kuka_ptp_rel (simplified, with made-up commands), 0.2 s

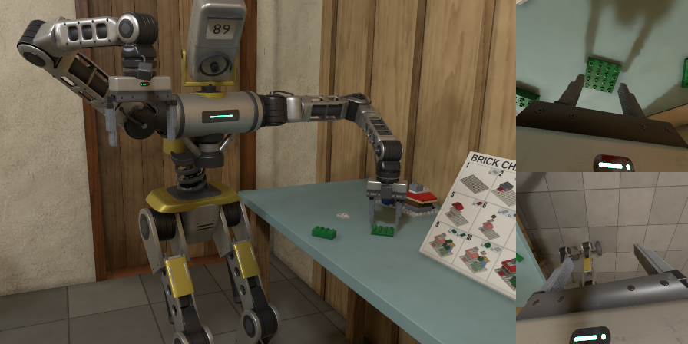R joints -13 129 30 103 -50 92 -151, 369 -321 344, 0 0 -100, 0 -100 0, 110. L joints 97 79 -117 106 -94 71 -23, 376 401 39, 0 0 -100, 77 64 0, 62. Torso joints 349. Base. Camera 1286 -647 497, -81 53 -23, 55 84 1

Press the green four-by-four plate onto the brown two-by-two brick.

L: PTP_REL {A1 -1.35, A2 -0.31, A3 -0.49, A4 -0.19, A5 -0.90, A6 -1.79, A7 -0.40}
